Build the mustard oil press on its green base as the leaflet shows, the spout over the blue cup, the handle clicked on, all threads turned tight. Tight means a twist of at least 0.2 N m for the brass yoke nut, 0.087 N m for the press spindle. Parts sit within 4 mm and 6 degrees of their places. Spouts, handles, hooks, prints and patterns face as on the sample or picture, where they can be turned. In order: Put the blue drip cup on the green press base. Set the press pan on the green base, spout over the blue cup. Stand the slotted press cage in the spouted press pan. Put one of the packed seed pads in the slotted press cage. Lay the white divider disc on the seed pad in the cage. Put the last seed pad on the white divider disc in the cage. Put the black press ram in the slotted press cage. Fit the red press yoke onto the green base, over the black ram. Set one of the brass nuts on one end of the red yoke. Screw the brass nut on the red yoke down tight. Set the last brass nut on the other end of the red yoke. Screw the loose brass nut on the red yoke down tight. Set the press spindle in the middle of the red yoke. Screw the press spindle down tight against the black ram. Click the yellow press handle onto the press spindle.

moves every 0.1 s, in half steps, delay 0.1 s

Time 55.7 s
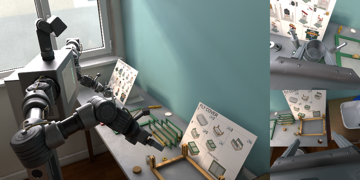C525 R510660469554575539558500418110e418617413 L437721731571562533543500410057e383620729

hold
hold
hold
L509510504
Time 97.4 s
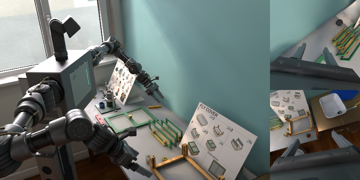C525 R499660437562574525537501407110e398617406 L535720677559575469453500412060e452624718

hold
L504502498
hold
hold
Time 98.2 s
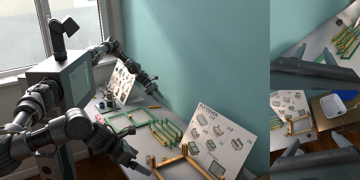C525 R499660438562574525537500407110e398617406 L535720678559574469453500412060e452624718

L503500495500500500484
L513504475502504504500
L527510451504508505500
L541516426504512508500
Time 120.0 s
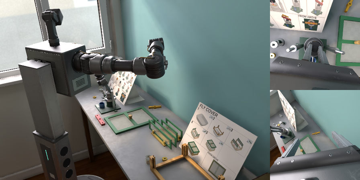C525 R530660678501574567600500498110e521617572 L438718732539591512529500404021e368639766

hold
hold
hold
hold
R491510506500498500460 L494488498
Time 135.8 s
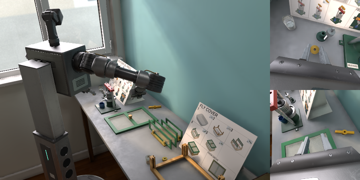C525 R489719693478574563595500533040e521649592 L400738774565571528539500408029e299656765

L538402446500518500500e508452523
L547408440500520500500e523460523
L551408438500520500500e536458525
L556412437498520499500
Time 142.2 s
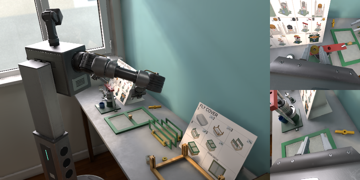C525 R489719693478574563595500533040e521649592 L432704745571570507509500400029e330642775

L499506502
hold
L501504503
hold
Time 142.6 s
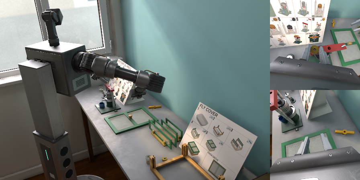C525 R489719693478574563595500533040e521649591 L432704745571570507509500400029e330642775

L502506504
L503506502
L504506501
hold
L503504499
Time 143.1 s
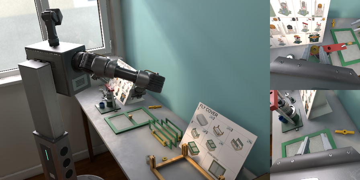C525 R488719693478574563595500533040e521649592 L432704745571570507509500400029e330642775

L504504498
L505504496
L502506497
L501504496
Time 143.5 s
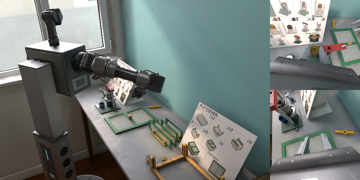C525 R488719693478574563595500533040e521649592 L432704745571570507509501400029e330642775

hold
L499504494
hold
L496506495
L495504497
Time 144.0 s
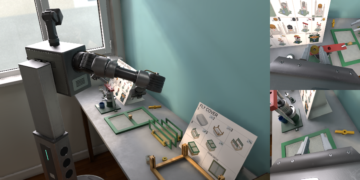C525 R489719693478574563595500533040e521649592 L432704745571570507510501400029e330642775

hold
L496506499
L493506500
L494506501
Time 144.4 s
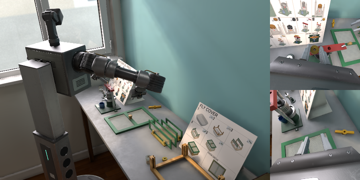C525 R489719693478574563595500533040e521649591 L432704745571570507509500400029e329642775

L495504504
L495506504
L497506505
L497506508
L499506509
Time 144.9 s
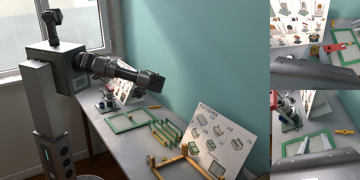C525 R489719693478574563595500533040e521649591 L432704745571570506509500400029e329642775

L500506507
L502506508
L504506508
hold
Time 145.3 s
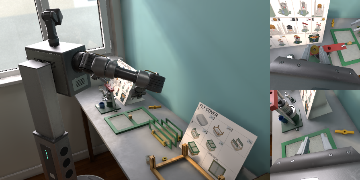C525 R489719693478574563595500533040e521649592 L432704745571570506508500400029e329642775

L507506507
L505506506
L505506503500500500500
L502504501500502500500
L500506500
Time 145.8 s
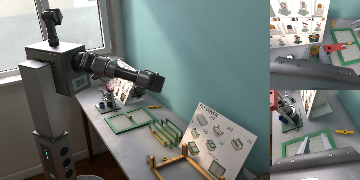C525 R489719693478574563595500533040e521649592 L432704745571570506508500400029e329642775

L498506499500502500500
L497504498
L498504496499502502500
hold
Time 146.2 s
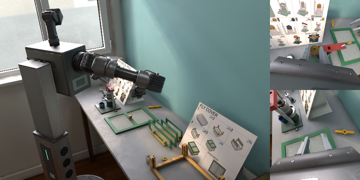C525 R489719693478574563595500533040e521649592 L432704745571570506507500400029e329642775

L498506496
hold
L497506493
hold
L496506492
L495506489
L494504488
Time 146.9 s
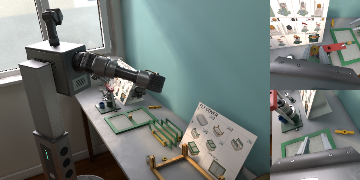C525 R489719693478574563595500533040e521649592 L432704745571570506508500400029e329642775

L492504487
L498498499500500500500
hold
hold
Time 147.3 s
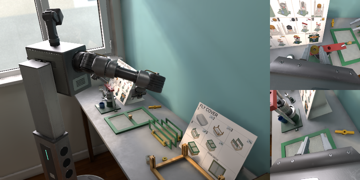C525 R489719693478574563595500533040e521649592 L432704745571570506508500400029e329642775

hold
hold
L498498499500500500528
hold
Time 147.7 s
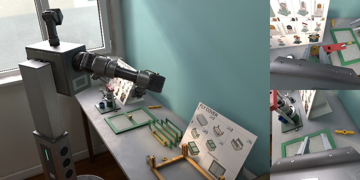C525 R489719693478574563595500533040e521649591 L432704745571570506508500400031e329642775

hold
hold
L500502500
hold
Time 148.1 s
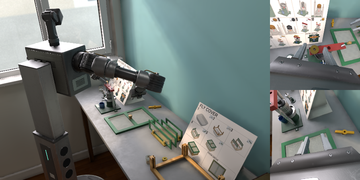C525 R489719693478574563595500533040e521649592 L432704745571570506508500400057e329642775

hold
hold
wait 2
L500500500499500509484
L500502500498500520500
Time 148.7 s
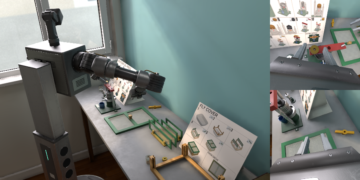C525 R489719693478574563595500533040e521649592 L432705745570571506508500400053e330641775

L501502498498500530500
L501504498497500537500
L498502499496500541500
L494502501498500542500
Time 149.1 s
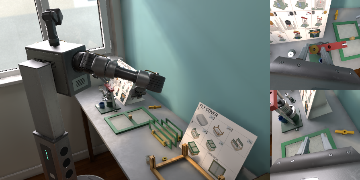C525 R489719693478574563595500533040e521649592 L432705745552585504508500400041e345631775

L492502502498500542500
L492502502498500542500
L494502501498500542500
L498504499496500541500e586464467
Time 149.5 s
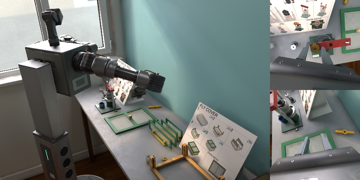C525 R489719693478574563595500533040e521649592 L431706745525597502507500400041e362622771

Re500500500 L499506497496500541500e587456458
L500504500498500538500e585448454
L500500500500500524500
hold
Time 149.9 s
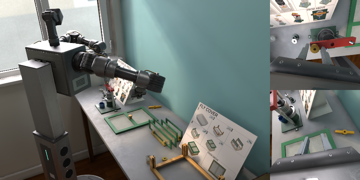C525 R489719693478574563595500533040e521649592 L431706745501600501508500400041e377613763

L497500501499500502500
hold
hold
L500500500500514500481
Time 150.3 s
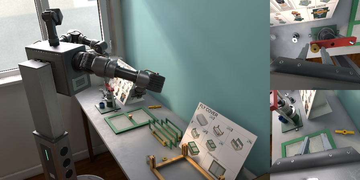C525 R489719693478574563595500533040e521649592 L431706745500600500508500400041e377613763

L501500498502534501500
L501500498502568501500
L500500500500598500500
L500500500500616500500
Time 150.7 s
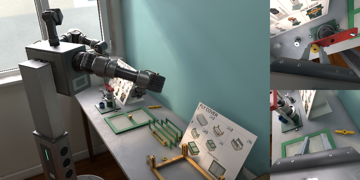C525 R489719693478574563595500533040e521649592 L431706745500600500466500406028e378611762

L500500500500620500500
L500500500500620500490e511466488
L500500500500620500500
L500500500500620500500
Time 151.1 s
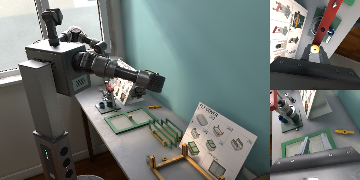C525 R489719693478574563595500533040e521649592 L431706745500600500408500462028e380605760

L500500500500612500500
L500500500500574500500
L500500500500530500500
hold
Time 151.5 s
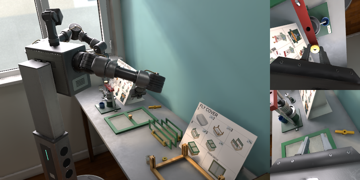C525 R489719693478574563595500533040e521649592 L431706745500600500401500514028e381602759

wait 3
L503500499
hold
hold
L503500499500486500513
L503500499500466500500
L503500499500434500500
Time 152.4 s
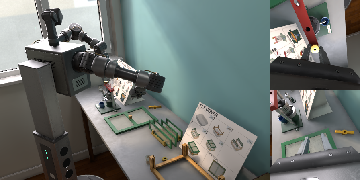C525 R489719693478574563595500533040e521649592 L431706745500600500400500508028e381602759

L502500501500406500500
L499500502500392500500
L497500501500390500500
L498500499500388500500
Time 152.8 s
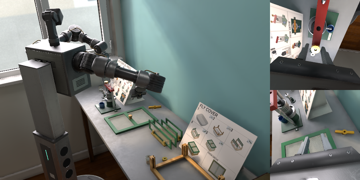C525 R489719693478574563595500533040e521649592 L431706745500600500415500448041e379607761

L500500500500388500500
L500500500500388500500
L500500500500388500500
L500500500500388500500e500502500
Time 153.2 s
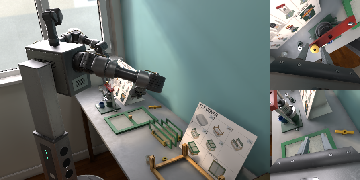C525 R489719693478574563595500533040e521649592 L431706745500600500476500403041e378613763

L500500500501388498500
L501498498501388498500e500494500
L499500497500388500500e499498502
L500500500500390500500e500496500
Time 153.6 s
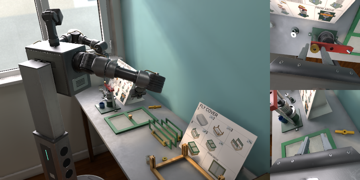C525 R489719693478574563595500533040e521648592 L431706745500600500552500414041e378612762

L499502502500388500500e500496500
L499500502500388500500
L500498500500388500500e499500502
L498500499498388499500e501502498
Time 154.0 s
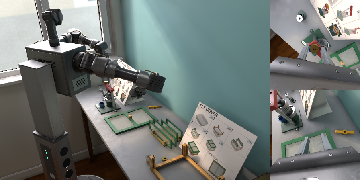C525 R489719693478574563595500533040e521649592 L431706745500600501597500475041e378613762

L500498500498388499500
L500500500500388500500e499496502
L500502500500388500500
L500500500500388500500e505490496
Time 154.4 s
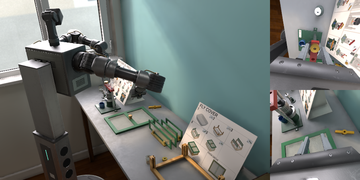C525 R489719693478574563595500533040e521649592 L431707745500600501587499550041e378613762

L498500499498388499500
L500498500500388500500e500494500
L498502499500388500500e500502500
L500498500500388500500e500500500
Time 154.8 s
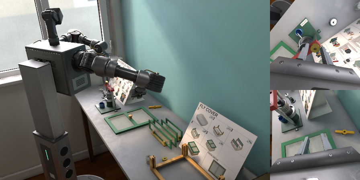C525 R489719693478574563595500533040e521649592 L431707745500600500527499596041e378613762

L500498500498394499500e501494498
L500500500498430499500
L500500500500470500500
hold
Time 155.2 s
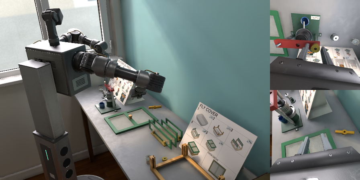C525 R489719693478574563595500533040e521648592 L431706745501600500468500595041e378612762

hold
hold
L497498501500516500481
L497496501500534500500
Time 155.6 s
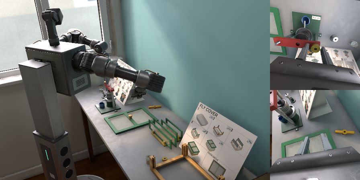C525 R489719693478574563595500533040e521648592 L431706745500600500471500596041e378612762

L497498501500566500500
L500500500500592500500e503478495
L500500500500610500500
L500500500500612500500
